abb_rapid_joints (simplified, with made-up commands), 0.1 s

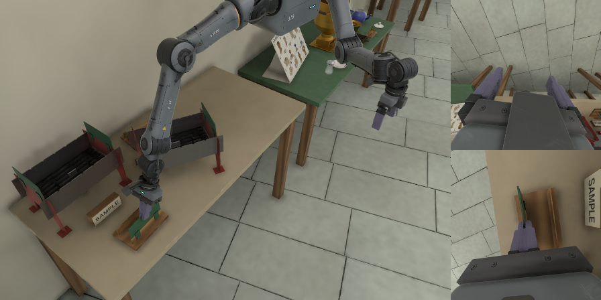R joints -13 85 -62 59 -8 5 -19, 113 -850 857, 7 -36 -93, -98 -20 0, 3. L joints 35 -16 -31 76 14 -115 21, 533 -46 1071, 0 0 -100, 0 -100 0, 94. Torso joints 566. Base. Camera 860 -1175 1937, -51 50 -71, 70 71 -1
T_ROB_R: MoveAbsJ [-13.3,85.4,-62.5,58.6,-8.2,5.4,-18.9], v10, fine, tool0;
T_ROB_R: g_MoveTo 2.8;
T_ROB_L: MoveAbsJ [35.0,-15.8,-31.0,76.4,14.5,-114.7,20.8], v10, fine, tool0;
T_ROB_L: g_MoveTo 94.0;
Set_torso [566.4];
Set_base [0.0,0.0,0.0];

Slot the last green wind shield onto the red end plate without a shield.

T_ROB_R: MoveAbsJ [-14.0,86.8,-62.7,60.0,-7.7,5.3,-17.9], v60, fine, tool0;
T_ROB_R: g_MoveTo 0.0;
T_ROB_L: MoveAbsJ [35.1,-15.9,-31.0,76.3,14.5,-114.6,20.8], v10, fine, tool0;
